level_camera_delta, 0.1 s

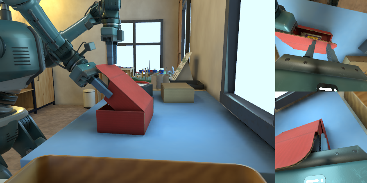R -93 121 663, 73 67 -14, -25 6 -97, 2. L -97 24 815, -1 100 2, 19 -2 98, 36. Base. Camera 250, 0 17 99, 100 1 0

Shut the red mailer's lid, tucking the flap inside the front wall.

R501500500500500499518 L498506501500500500501 B500500500
